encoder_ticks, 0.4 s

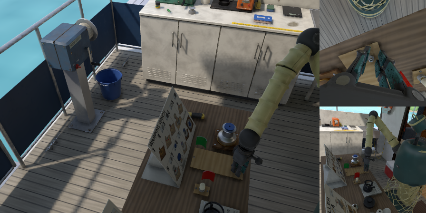R joints 143 31 34 133 -65 -48 -75, 531 -134 866, 0 1 -100, 58 82 0, 24. Torso joints 511. Camera 654 686 1960, 24 -70 -68, -95 -32 0
3673,2397,2436,3557,1314,1501,1191,24,511

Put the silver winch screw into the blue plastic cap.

3670,2394,2433,3558,1308,1507,1195,0,511
